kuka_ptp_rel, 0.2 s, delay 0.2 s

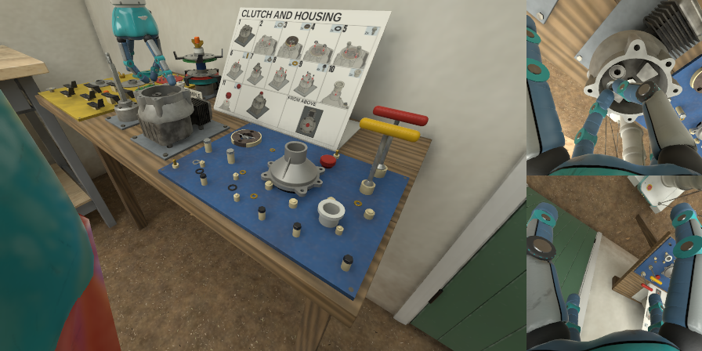R joints 122 70 -77 95 127 -110 -32, 383 -249 1301, 0 0 -100, 0 100 0, 126, tips 0 -73 123, 72 0 123, 0 72 123, -72 0 123. L joints 63 108 -90 94 -73 62 3, 319 637 948, 0 1 -100, 99 15 0, 3, tips 0 7 124, 87 0 116, 0 -9 124, -87 0 116. Torso joints 478. Base. Head 47 37. Camera 135 64 1085, 54 58 -61, 73 -68 0

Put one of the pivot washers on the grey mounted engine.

R: PTP_REL {A1 0.01, A2 0.09, A3 0.02, A4 0.09, A5 0.03, A6 0.00, A7 0.03}
L: PTP_REL {A1 -0.93, A2 -0.90, A3 -0.42, A4 -0.18, A5 -0.26, A6 -1.52, A7 0.36}
L: GRIP(0.4)
